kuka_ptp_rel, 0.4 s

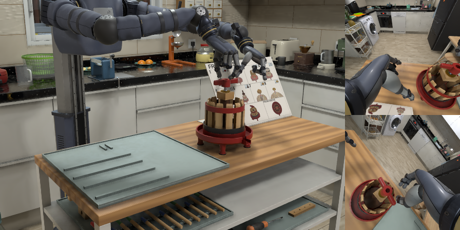R joints 79 17 -72 68 46 -75 51, 710 -76 273, 0 -1 -100, 100 -2 0, 29, tips 15 24 124, 23 68 126, 7 68 125, -10 40 66, -21 39 59. L joints 76 35 -82 65 89 -37 37, 728 138 237, 0 -57 -82, -100 0 0, 70, tips 15 12 123, 15 -103 125, 6 -44 74, -10 -40 66, -21 -39 59. Torso joints 881. Base. Camera 1230 -1312 499, -49 83 -27, 86 51 0

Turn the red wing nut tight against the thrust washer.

R: PTP_REL {A1 -0.52, A2 2.44, A3 0.83, A4 -0.67, A5 8.19, A6 7.65, A7 -16.93}
R: GRIP(16.5)
R: SET_thumb({thumb_x 0.1, thumb_y 3.0, thumb_z 0.1})
R: SET_index({index_x 0.0, index_y -6.3, index_z 0.1})
R: SET_middle({middle_x 0.0, middle_y -5.9, middle_z 0.0})
L: PTP_REL {A1 0.04, A2 0.01, A3 -0.02, A4 0.04, A5 -0.04, A6 -0.02, A7 0.07}
L: GRIP(70.4)
